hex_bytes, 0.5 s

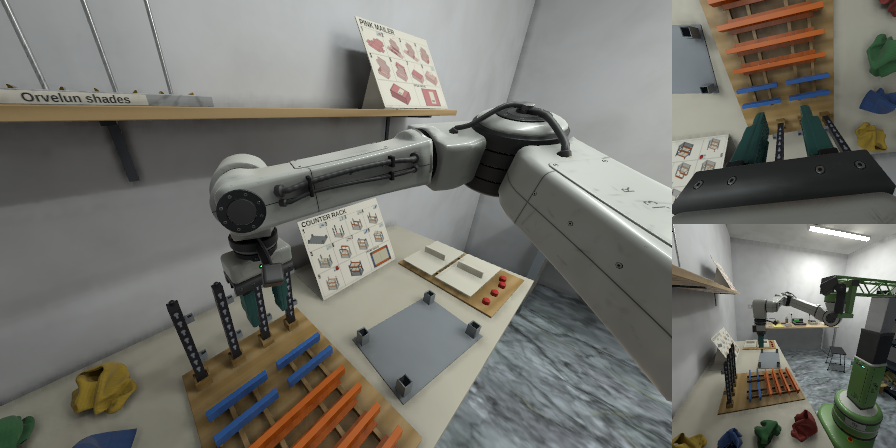R -122 311 301, 1 100 -1, -75 0 -66, 42. Base. Head -41 26. Camera 621, 0 44 90, 100 0 0

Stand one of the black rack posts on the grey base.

40CC6486F8008008008C4800800800800800
